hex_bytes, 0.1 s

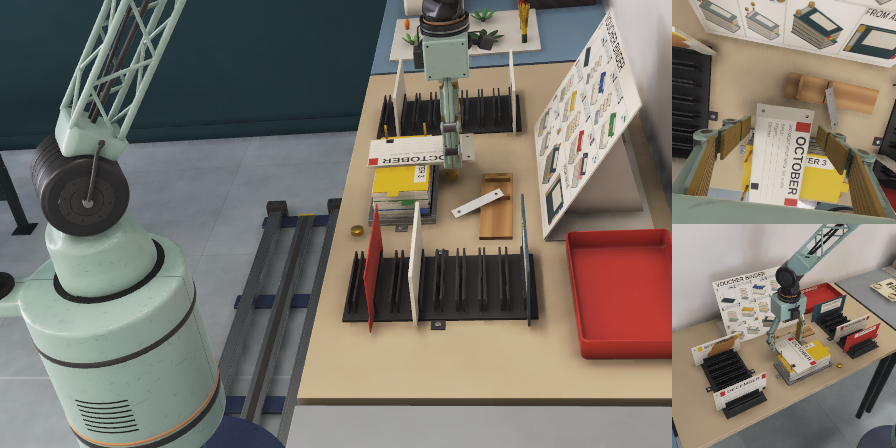R 118 854 1507, 0 100 0, -11 0 -99, 126. Camera 942, -8 56 83, 99 13 0

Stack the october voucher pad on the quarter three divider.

8008008008008008007A5
